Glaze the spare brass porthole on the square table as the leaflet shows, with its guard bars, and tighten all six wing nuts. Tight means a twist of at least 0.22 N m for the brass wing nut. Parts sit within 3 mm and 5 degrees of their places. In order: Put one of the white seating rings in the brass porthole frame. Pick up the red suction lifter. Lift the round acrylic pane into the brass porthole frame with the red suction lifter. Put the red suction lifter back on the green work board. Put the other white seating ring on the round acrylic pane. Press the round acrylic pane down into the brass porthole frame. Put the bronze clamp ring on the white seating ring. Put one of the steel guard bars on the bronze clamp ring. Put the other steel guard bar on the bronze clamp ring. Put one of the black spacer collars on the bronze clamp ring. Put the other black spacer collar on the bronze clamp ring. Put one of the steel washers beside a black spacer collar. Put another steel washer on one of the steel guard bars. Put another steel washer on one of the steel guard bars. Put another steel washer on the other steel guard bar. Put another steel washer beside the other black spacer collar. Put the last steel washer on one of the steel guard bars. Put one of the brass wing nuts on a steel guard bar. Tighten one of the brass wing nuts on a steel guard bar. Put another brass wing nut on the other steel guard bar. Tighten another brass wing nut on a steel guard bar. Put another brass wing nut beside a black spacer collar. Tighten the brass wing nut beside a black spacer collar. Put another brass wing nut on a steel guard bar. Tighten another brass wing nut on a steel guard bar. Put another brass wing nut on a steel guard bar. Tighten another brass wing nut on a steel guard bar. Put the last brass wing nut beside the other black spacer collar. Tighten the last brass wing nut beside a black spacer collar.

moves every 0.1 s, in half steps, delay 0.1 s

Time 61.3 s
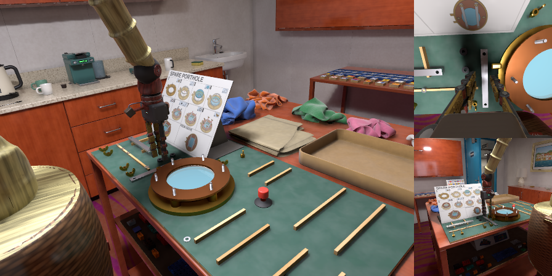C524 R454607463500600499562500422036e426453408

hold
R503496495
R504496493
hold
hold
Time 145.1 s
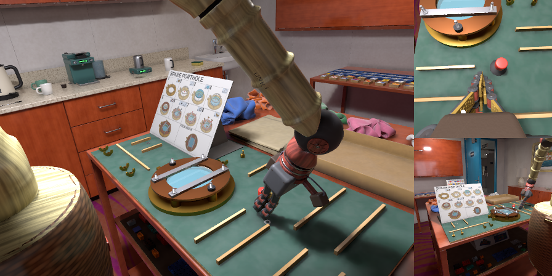C524 R529616391471588538579499562000e479477359

R510502485
R508496488497504496500
R506490492492512494500
R505484494483532489500
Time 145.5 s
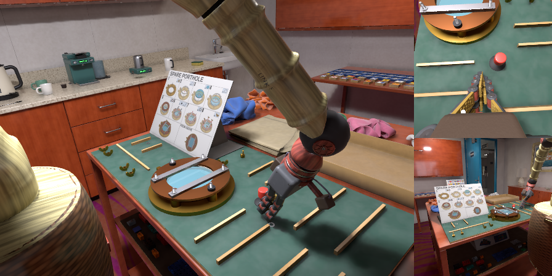C524 R531616389474589537581499559000e478476358

R508478497474550485500
R510480498469562486500
R513486500469568491500
R513492502469570495500
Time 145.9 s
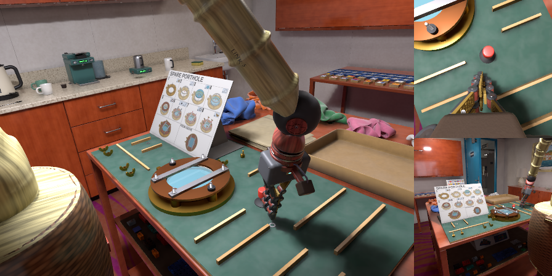C524 R533613388493596526597500525000e470468361

R514494503473570500500
R513494505477570502500
R512496504479574502500
R513496505482582504500
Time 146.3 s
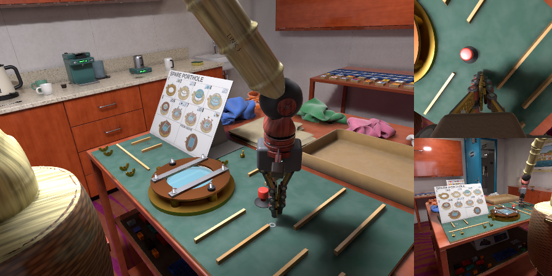C524 R537612389502600506594500466000e468463369

R512496504489576503500
R507498504494556504500
R504498502497532501500
R500496500498514499500
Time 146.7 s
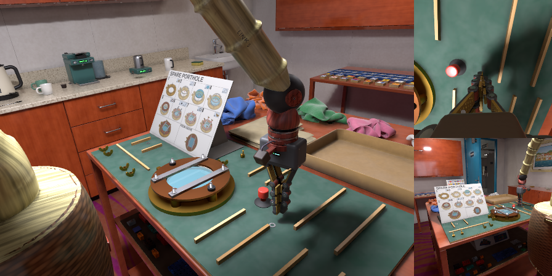C524 R539613390501600499572499430000e471465372

hold
hold
Re529490508
Re529490508
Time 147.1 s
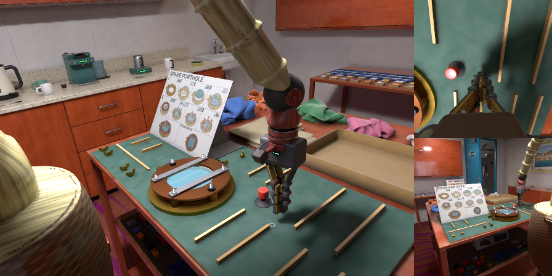C524 R539612389501600499570499429000e471464372

Re524494510
Re522496509
hold
hold
R496496500
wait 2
